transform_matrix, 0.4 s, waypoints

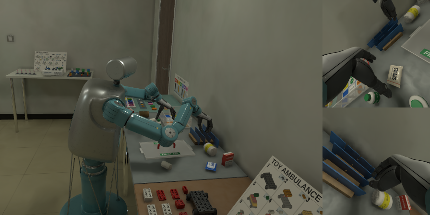R 679 -113 882, 8 0 -100, 100 0 8, 13, tips 15 33 124, 21 61 125, 4 61 125. L 470 83 897, 0 -1 -100, -100 0 0, 96, tips 15 12 123, 21 -106 124, 4 -106 125. Base. Camera 79 -1502 1482, 21 93 -30, 98 -20 7
right matrix: -0.001 0.997 0.082 0.679 1.000 0.001 -0.004 -0.113 -0.004 0.082 -0.997 0.882; gripper: 0.013; thumb: 0.015 0.033 0.124; index: 0.021 0.061 0.125; middle: 0.004 0.061 0.125
left matrix: -0.001 -1.000 -0.004 0.470 -1.000 0.001 -0.008 0.083 0.008 0.004 -1.000 0.897; gripper: 0.096; thumb: 0.015 0.012 0.123; index: 0.021 -0.106 0.124; middle: 0.004 -0.106 0.125
base: 0.000 0.000 0.000

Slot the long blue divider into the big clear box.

right matrix: -0.001 0.995 0.103 0.722 1.000 0.002 -0.002 -0.059 -0.002 0.103 -0.995 0.876; middle: 0.004 0.060 0.125
left matrix: -0.002 -1.000 -0.004 0.470 -1.000 0.002 -0.009 0.083 0.009 0.004 -1.000 0.896
